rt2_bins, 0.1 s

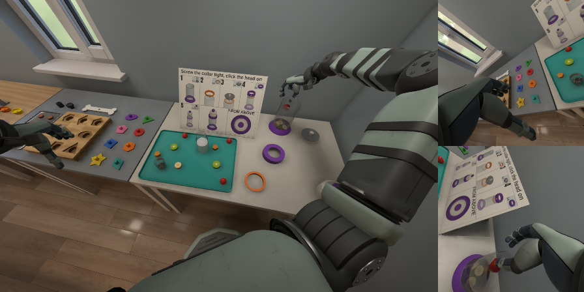R 545 -504 211, 0 1 -100, 98 21 0, 33, tips 13 16 105, 20 63 105, 6 61 105, -8 35 50. L 462 278 300, 0 0 -100, -100 0 0, 81, tips 13 10 103, 18 -89 104, 3 -89 105, -11 -90 102. Base. Head -20 54. Camera 122 -27 612, 55 -20 -81, -34 -94 0

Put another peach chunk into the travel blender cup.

0 129 150 130 128 128 132 126 128 128 128 128 127 128 128 128 128 128 128 128 128 128 128 128 128 128 0 128 128 128 128 128 128 128 128 128 128 128 128 128 128 128 128 128
